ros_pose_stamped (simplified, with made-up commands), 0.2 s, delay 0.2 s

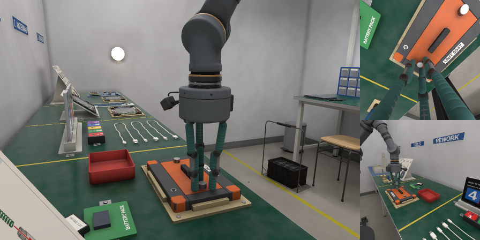R 484 97 43, 0 0 -100, 42 -91 0, 27. Base. Camera 398 581 286, 26 -94 -22, -96 -27 0
pose: {position: {x: 0.4844, y: 0.0968, z: 0.0431}, orientation: {x: 0.976, y: 0.217, z: 0.001, w: 0.002}}
gripper: {position: 0.0272}
base: {forward: 0.0000, left: 0.0000, turn_left: 0.000}

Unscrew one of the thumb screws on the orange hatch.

pose: {position: {x: 0.4844, y: 0.0968, z: 0.0431}, orientation: {x: 0.992, y: 0.129, z: 0.001, w: 0.002}}
